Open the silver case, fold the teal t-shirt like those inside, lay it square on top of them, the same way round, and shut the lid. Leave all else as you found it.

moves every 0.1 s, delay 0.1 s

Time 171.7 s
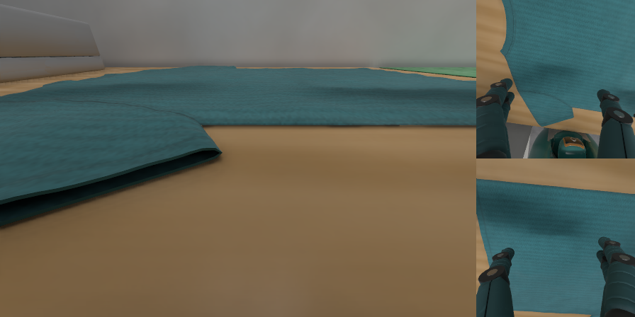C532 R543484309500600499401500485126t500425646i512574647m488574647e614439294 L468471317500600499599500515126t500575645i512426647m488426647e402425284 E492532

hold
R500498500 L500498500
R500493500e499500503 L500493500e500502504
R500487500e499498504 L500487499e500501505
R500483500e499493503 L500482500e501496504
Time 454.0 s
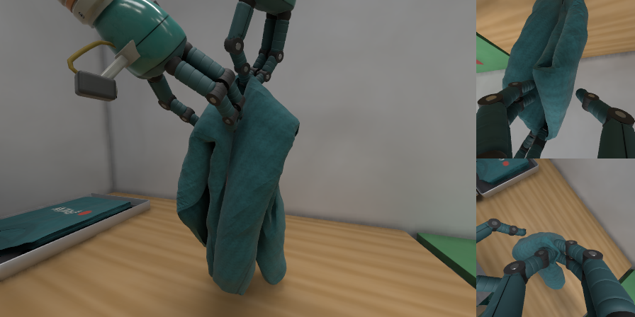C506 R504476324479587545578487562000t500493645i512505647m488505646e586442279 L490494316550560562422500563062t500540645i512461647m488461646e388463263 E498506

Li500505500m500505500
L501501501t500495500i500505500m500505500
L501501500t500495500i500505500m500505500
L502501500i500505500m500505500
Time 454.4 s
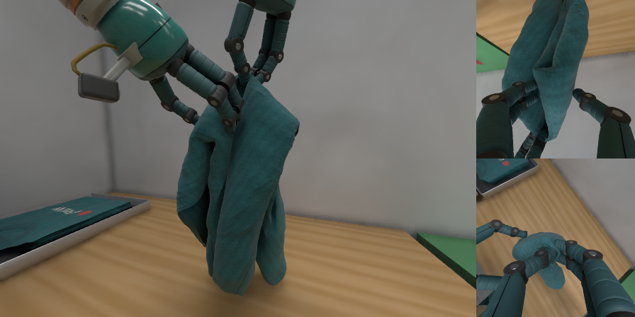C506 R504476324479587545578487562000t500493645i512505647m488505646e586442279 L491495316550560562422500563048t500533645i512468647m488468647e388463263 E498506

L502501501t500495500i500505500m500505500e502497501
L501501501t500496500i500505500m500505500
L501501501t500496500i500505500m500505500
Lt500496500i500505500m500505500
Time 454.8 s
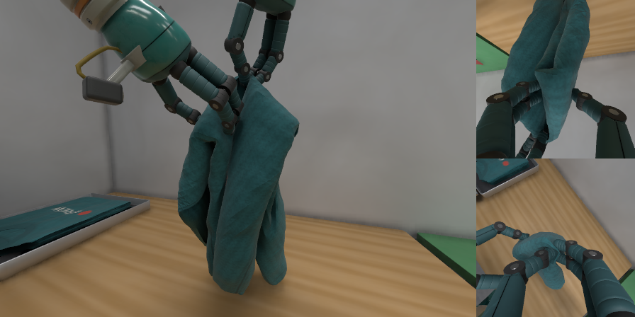C506 R504476324479587545578487562000t500493645i512505647m488505646e586442279 L491495316550560562422500563038t500528645i512473647m488473647e389463264 E498506

Lt500496500i500505500m500505500
Lt500496500i500505500m500505500
Lt500496500i500505500m500505500
Lt500496500i500505500m500505500
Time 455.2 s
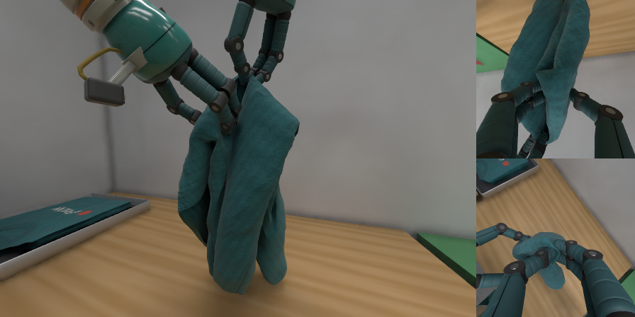C506 R504476324479587545578487562000t500493645i512505647m488505646e586442279 L491495317550560562422500563029t500524645i512478647m488478647e389463264 E498506

Lt500496500i500505500m500505500
Lt500496500i500505500m500505500
Lt500496500i500505500m500505500
Lt500496500i500505500m500505500
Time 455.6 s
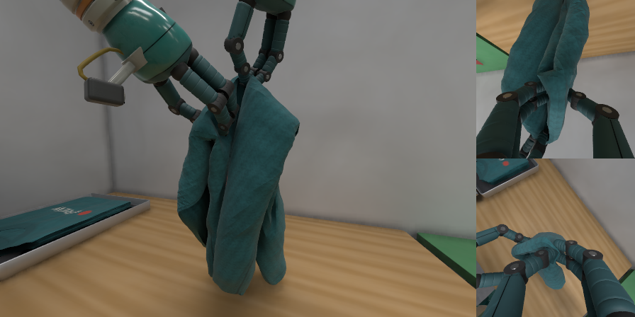C506 R504476324479587545578487562000t500493645i512505647m488505646e586442279 L491495317550560562422500563017t500519645i512485647m488485647e389463264 E498506

Lt500496500i500505500m500505500
Lt500496500i500505500m500505500
Lt500496500i500505500m500505500
Lt500496500i500505500m500505500
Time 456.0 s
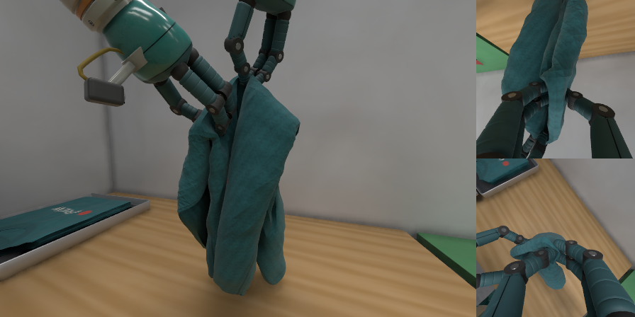C506 R504476324479587545578487562000t500493645i512505647m488505646e586442279 L491495317550560562422500563007t500514645i512490647m488490647e389463264 E498506

Lt500496500i500505500m500505500
Lt500496500i500505500m500505500
Lt500495500i500506500m500505500
Lt500495500i500506500m500506500
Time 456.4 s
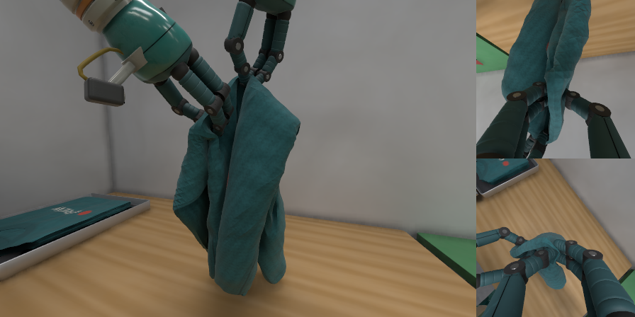C506 R504476324479587545578487562000t500493645i512505647m488505646e586442279 L491495317550560562422500563001t500512646i512494647m488494647e389463264 E498506

Lt500494499i500506499m500506499
Lt500492497i500508497m500507497
Lt500479489i500517491m500517491
Lt500469481i500525485m500525485
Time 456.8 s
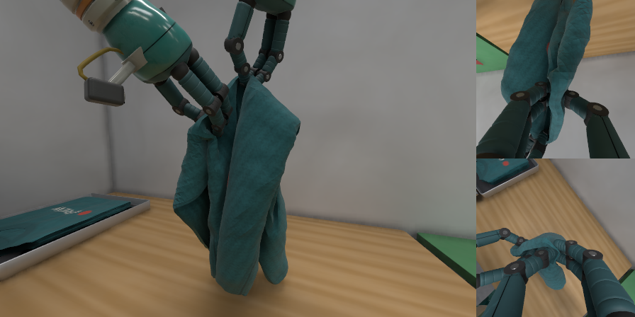C506 R504476324479587545578487562000t500493645i512505647m488505646e586442279 L491495317550560562422500563000t500511646i512496648m488496647e389463264 E498506

Lt500467479i500527484m500526484
hold
Lm500525485
hold
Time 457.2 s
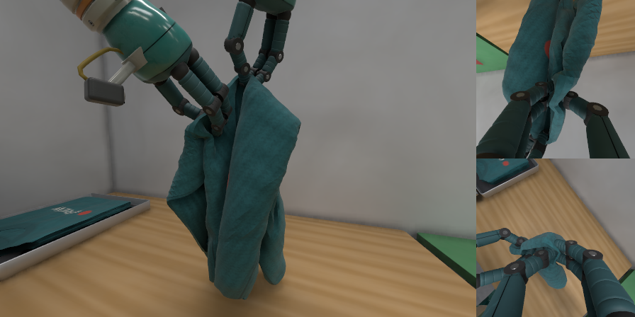C506 R504476324479587545578487562000t500493645i512505647m488505646e586442279 L491495317550560562422500563000t500509646i512496647m488497647e389463264 E498506

hold
hold
hold
hold
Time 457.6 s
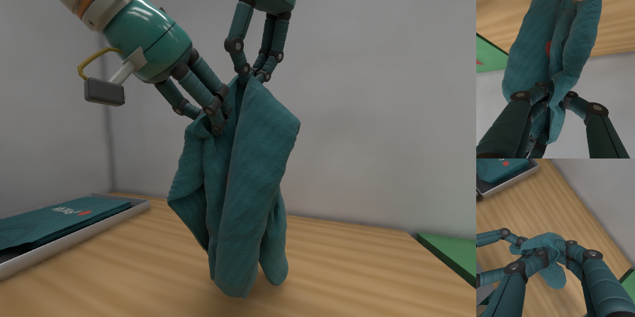C506 R504476324479587545577487562000t500493645i512505647m488505646e586442279 L491495317550560562422500563000t500509646i512496647m488497647e389463264 E498506

hold
hold
R501500500501499500500 L497497502500502502500
R501500500501497500500 L494493504501505504500
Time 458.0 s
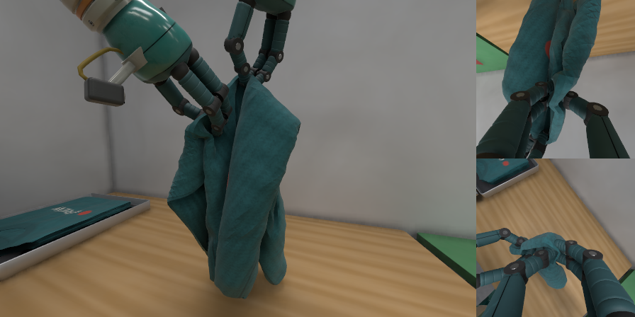C506 R504476324479587545577486562000t500493645i512505647m488505646e586442279 L491495317550561561423500564000t500509646i512496647m488497647e389462263 E498506

R502500500501496501500 L493490505501507505500
R502500499501496501500 L492490506501508506500
R502500499502496501500 L491489506502509507500
R501501499502495501500 L490488506502509507500
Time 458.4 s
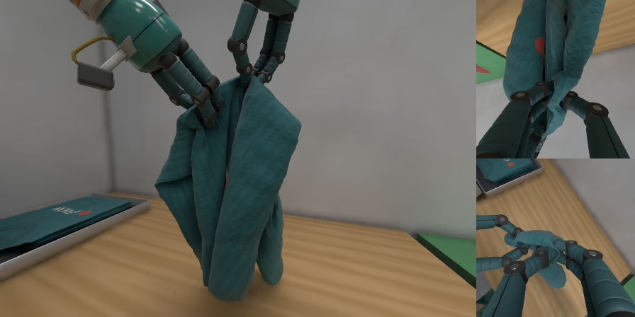C506 R504476324474585546573486567000t500493645i512505647m488505646e589444279 L487490319552565556433491573000t500509646i512496647m488497647e387459261 E498506

R501502500502494501500 L491487507502510507500
R501502500502494501500 L492487507502511508500
R501501499502494501500 L494487506503512509500
R500502499502494501500 L496486504503512509500
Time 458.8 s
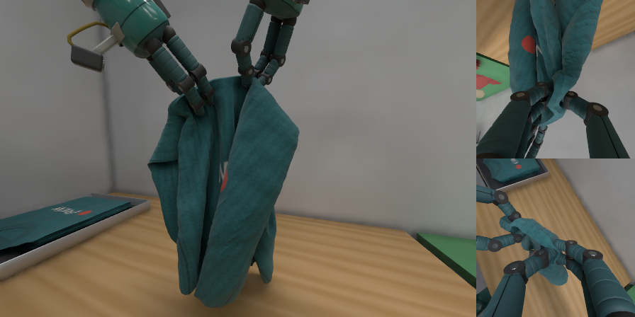C506 R505477324469583546567485573000t500493645i512505647m488505646e592446278 L484485322553569549448481583000t500509645i512497647m488497647e387456260 E498506

R500503499502494501500 L497487504503511510500
R500503499503494501500 L499487504504511510500
R500503499503494502500 L500487504505511510500
R498504499503494502500 L499488503505511510500
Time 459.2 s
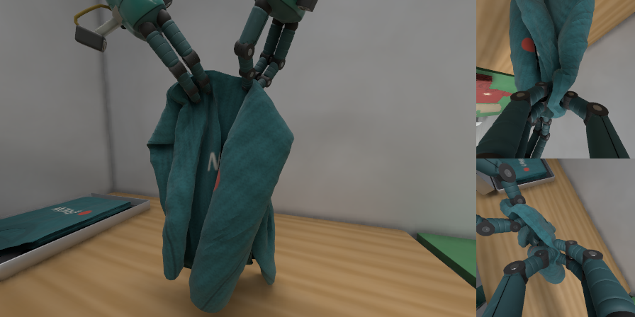C506 R504478323464581546561483577000t500493645i512505647m488505646e595448278 L483480323551573545463471588000t500509645i512497647m488497647e390454261 E498506

R498504499503494502500 L499488503505511509500
R497505499503494502500 L499488503505511509500
R497506499503495502500 L499489503504511509500
R496505500503495502500 L500489503504510509500
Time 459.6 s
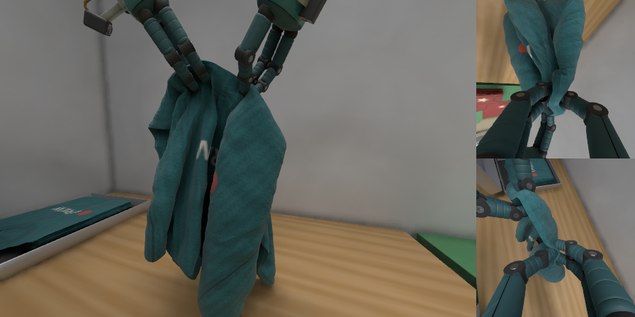C506 R503480323458578546555481581000t500493645i512505647m488505646e598451277 L483475325548577542483461591000t500509645i512497647m488497647e393451263 E498506

R496505500503495502500 L500491502504509509500
R496505499503495502500 L500491502504509508500
R496505499502496501500 L500492501504508507500
R496505500502496501500 L500493501503507507500
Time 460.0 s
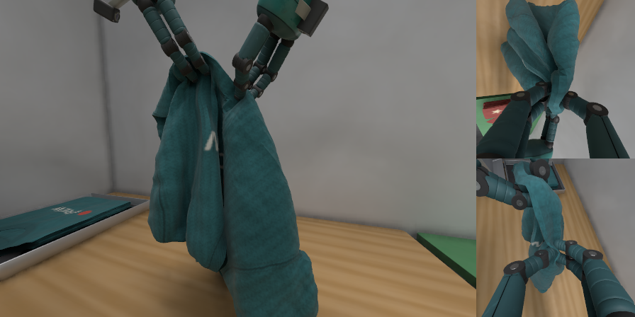C506 R501483323452575546549479585000t500493645i512505646m488505646e599454278 L483471325543581540501455589000t500509645i512497647m488497647e396449265 E498506

R496505499502496501500 L500493501503507506500
R497504499501497501500 L501494500502506505500
hold
L500498500501501500500
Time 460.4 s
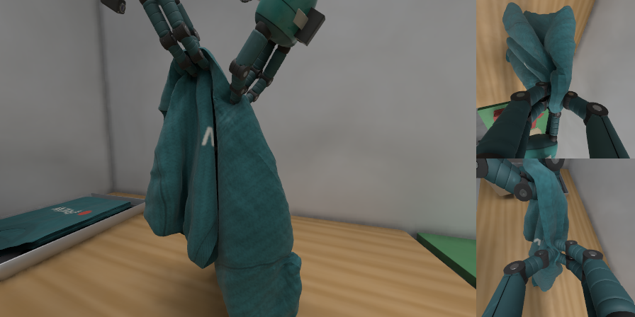C506 R500484323450573546547479586000t500493645i512505646m488505646e600455278 L483470325541582539510453588000t500509645i512497647m488497647e399448266 E498506

hold
hold
R500501500501500500500
hold
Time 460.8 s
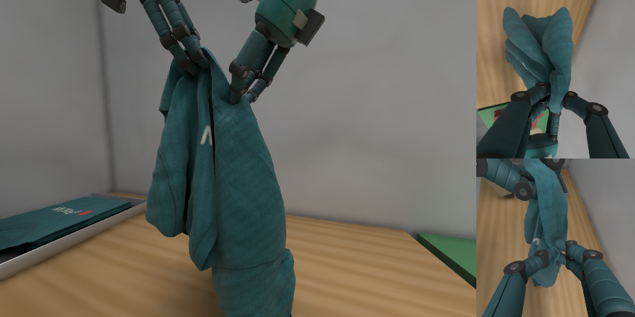C506 R500484323450573546547478586000t500493645i512505646m488505646e600455278 L483470326541582540510452587000t500509645i512497647m488497647e398448266 E498506

R500501500500500500500
R500500500 L499499500
hold
hold
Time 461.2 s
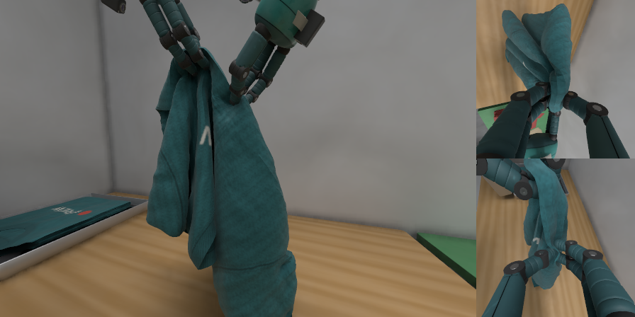C506 R500484323449573546547478586000t500493645i512505646m488505646e600455278 L483470326541582540510452587000t500509645i512497647m488497647e398448266 E498506

hold
hold
hold
hold
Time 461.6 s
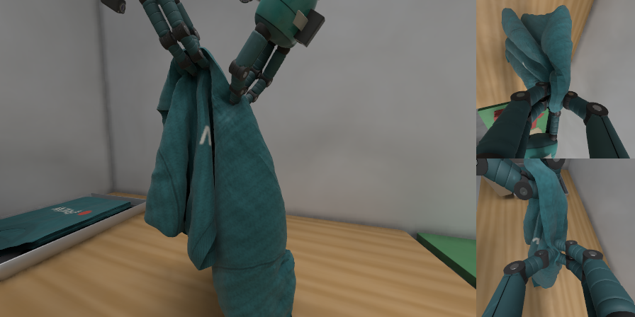C506 R500484323449573546547478586000t500493645i512505646m488505646e600455278 L483470326541582540510452587000t500509645i512497647m488497647e398448266 E498506

hold
hold
hold
hold
hold
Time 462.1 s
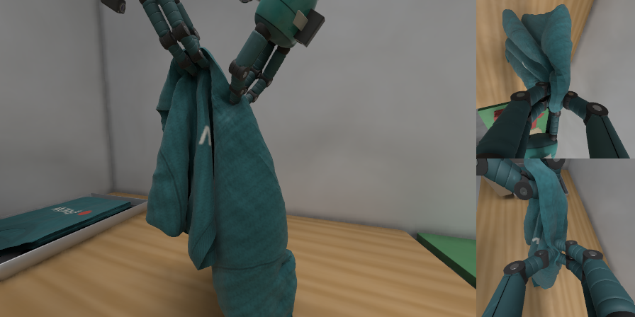C506 R500484323449573546547478586000t500493645i512505646m488505646e600455278 L483470326541582540510452587000t500509645i512497647m488497647e398448266 E498506

hold
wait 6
E501504
E501516
E500531
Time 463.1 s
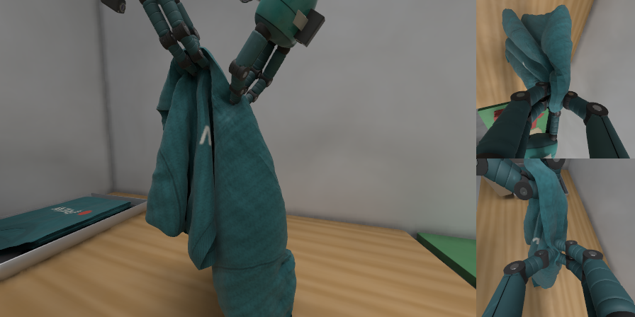C507 R500484323450573546547478586000t500493645i512505646m488505646e600455278 L483469326541582540510452587000t500509645i512497647m488497647e398448266 E498506

E500535
hold
hold
hold
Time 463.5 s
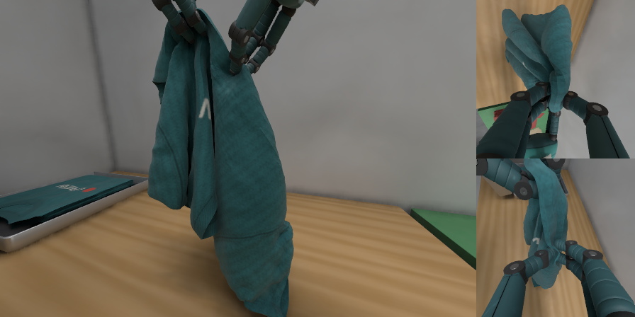C514 R500481322449573546547478586000t500493645i512505646m488505646e600453277 L483467325541582540510452587000t500509645i512497647m488497647e398445265 E498513

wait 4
Rt500525484i500479488m500479488
Rt500508493i500496495m500496495
Rt500483500i500519500m500519500
Rt500471501i500526501m500524501
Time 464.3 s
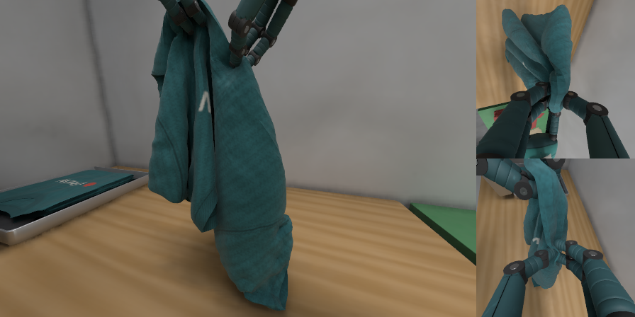C514 R500481322449573546547478586000t500492643i512506645m488506645e600452277 L483467325541582540510452587000t500509645i512497647m488497647e398445265 E498514

Rt500468502i500531501m500531501
Rt500481501i500520500m500520500
Rt500493500i500509500m500510500
Rt500500501
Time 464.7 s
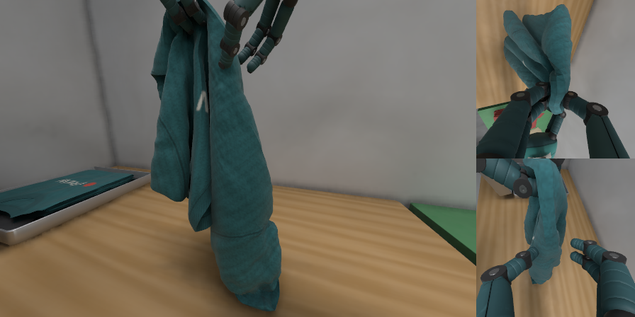C514 R500481322450573546547478586056t500462645i512535646m488535646e600452277 L483466325542582540510452587000t500509645i512497647m488497647e398445265 E498514

Rt500501500
hold
hold
hold
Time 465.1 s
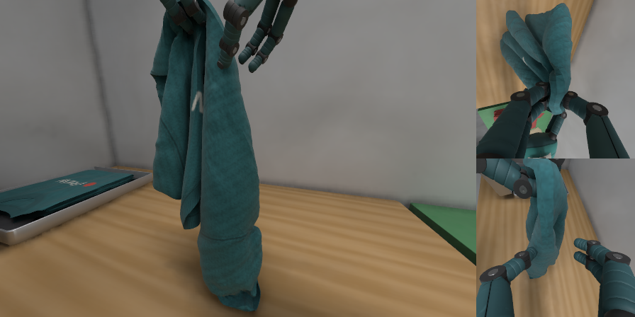C514 R500481322450573546547478586056t500463645i512536647m488536647e600452277 L483467325542582540510452587000t500509645i512497647m488497647e398445265 E498514

hold
R502497498
R503495497
R504495497
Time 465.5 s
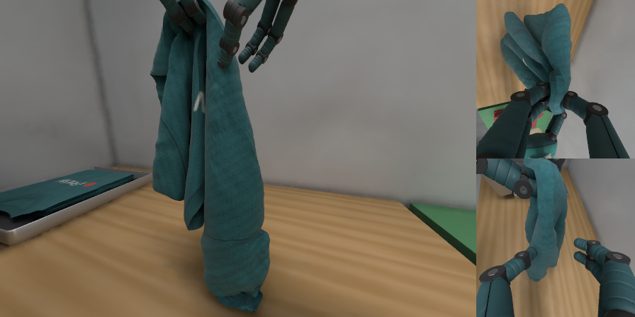C514 R500480321450573546547478586056t500463645i512536647m488536647e601452277 L483467325542582540510453587000t500509645i512497647m488497647e398445265 E498514

R504496497
R503495496
R503495497
hold
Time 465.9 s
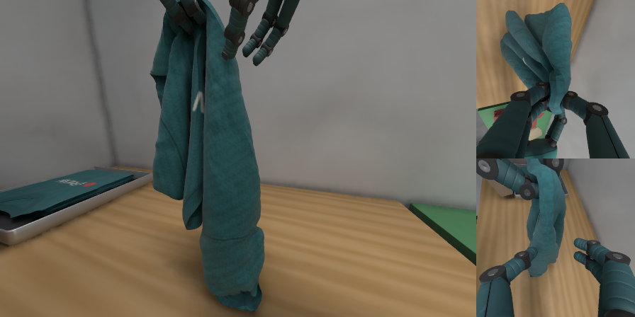C514 R502478320450573546547478586056t500463645i512536647m488536647e602451275 L483467325542582540510452587000t500509645i512497647m488497647e398445265 E498514

hold
hold
R502498498 L500498500502503502500
R505495496 L500496500504505503500
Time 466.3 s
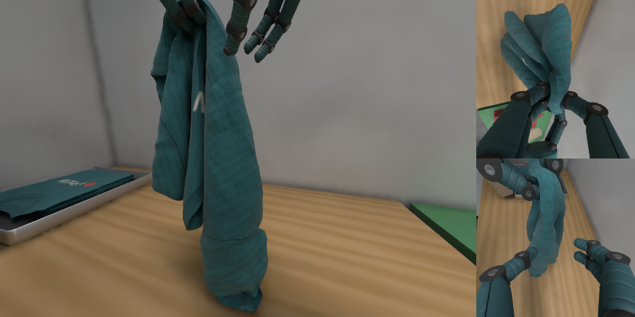C514 R502478320450573546547478586056t500463645i512536647m488536647e602451275 L483467325541582540511452587000t500509645i512497647m488497647e398445265 E498514

R508493496 L500495500505506504500
R508494496e507494493 L500495500505507504500
R508494496 L500495500505509504500e500496498
R509494496 L500494500505509504500
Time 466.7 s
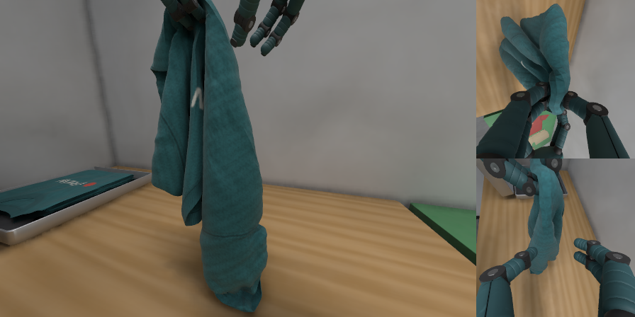C514 R505475318450573546547478586056t500463645i512536647m488536647e605449272 L483465325541581541522447582000t500509645i512497647m488497647e399444265 E498514

R509493495 L500492500506509504500
R510495495 L500494500507510505500
R510495496 L500493501507510506500
R511495497 L500491501507510506500
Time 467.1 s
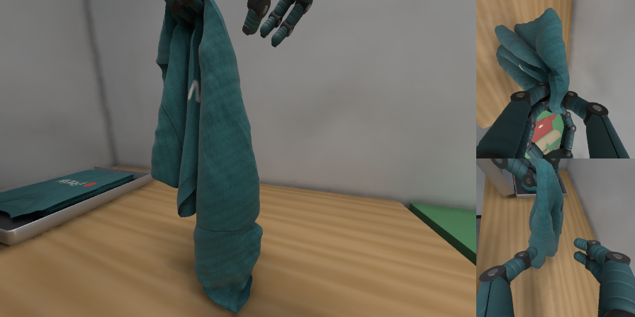C514 R509473316450573546547478586056t500463645i512536647m488536647e609448269 L483462325541580543537442573000t500509645i512497647m488497647e399443265 E498514

R511495496 L501491501507511505500
R511496496 L501491501508512506500
R511497496 L500491501508512506500
R511497496 L500490501508512506500
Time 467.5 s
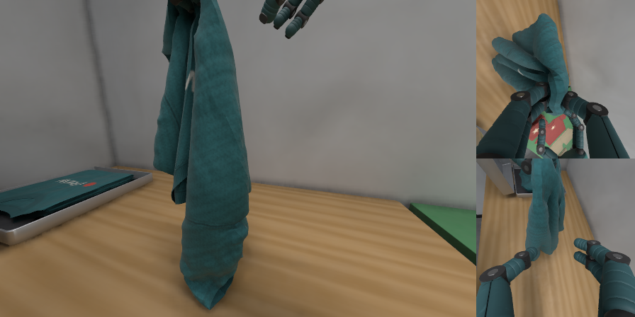C514 R514471315450573546547478586056t500463645i512536647m488536647e613448266 L483458326542579544554439558000t500509645i512497647m488497647e400442265 E498514

R511498497 L500489501509512506500
R512499498 L501488501509513506500
R512501498500500501500 L501488502509513507500
R512502498501500502500 L501489502509513507500
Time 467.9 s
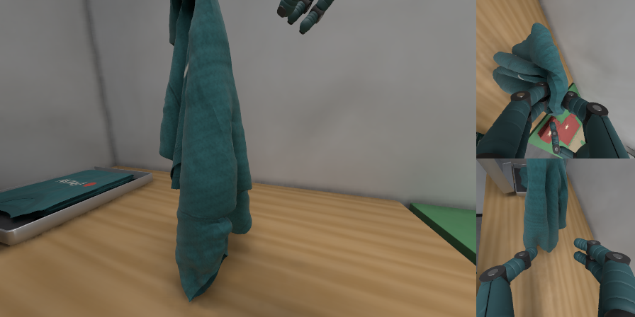C514 R519470314449573546547478586056t500463645i512536647m488536647e617449262 L483454327543577546568438539000t500509645i512497647m488497647e401441265 E498514

R512504498501501503500 L501488502509513507500
R513506499502501503500 L500488502509513507500
R514508501502501503500 L500487502509514507500
R514510502502501503500 L500487502509514507500
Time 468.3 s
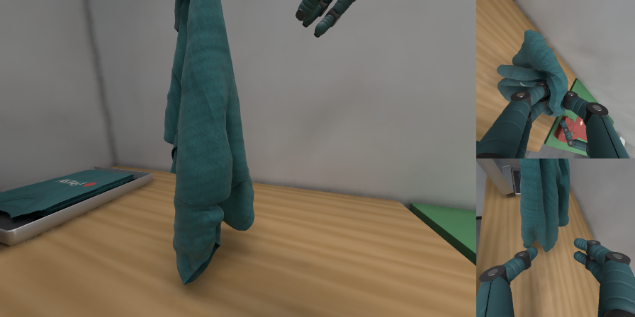C514 R524472313447570548548478585056t500463645i512536647m488536647e622451256 L483449328544576548580443516000t500509645i512497647m488497647e402440265 E498514

R513511502502500503500 L501487502510514507500
R513512502502500503500 L501486502510513506500
R513514502502501503500 L501485502511513506500
R513515502502501503500 L501485503511514505500
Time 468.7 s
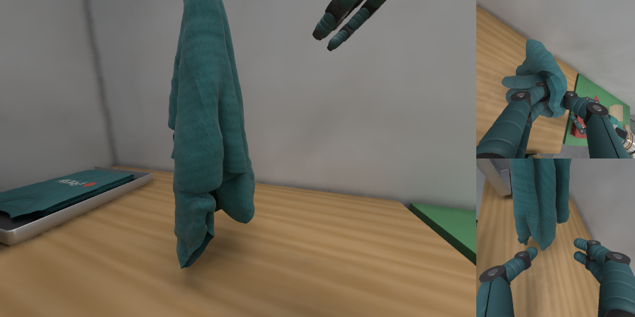C514 R531478315444565551551478583056t500463645i512536647m488536647e628454250 L484442329547573550587452488000t500508645i512497647m488497647e403440266 E498514

R512516502502501503500 L502484503511514505500
R511515503502501503500 L502484503511513505500t500470481
R509515503502501503500 L503483503512513505500
R508515503501501503500 L503483504512513505500
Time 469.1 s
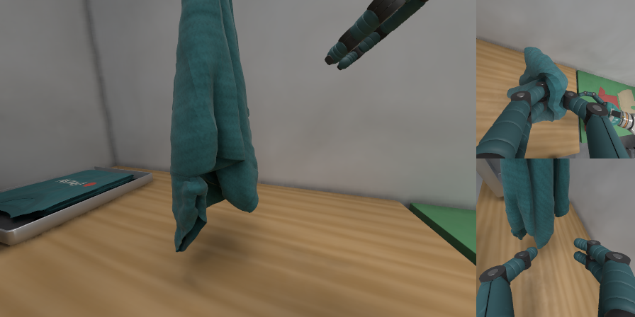C514 R535483316442561553553478582056t500463645i512536647m488536647e631457244 L485436330552569551586461466000t500508645i512497647m488497647e404439266 E498514

R506514503501501503500 L502483504511513505500
R505513503502500503500 L503483504511513504500
R504512503502500504500 L503484504510513504500
R504512502503501505500 L503485504510512504500
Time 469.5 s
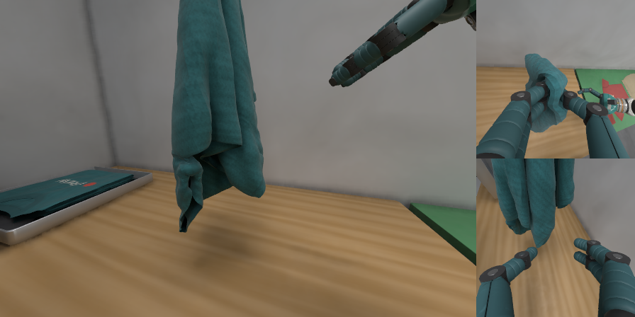C514 R537489317440557555554479581056t500463645i512536647m488536647e633459241 L486428332557564551579474445000t500508645i512497647m488497647e407438267 E498514

R503512502503501505500 L502485504511512504500
R502512502502501505500 L502486504511512504500
R502512502502501505500 L502487504509512503500
R502511502502501505500 L502487503509512502500
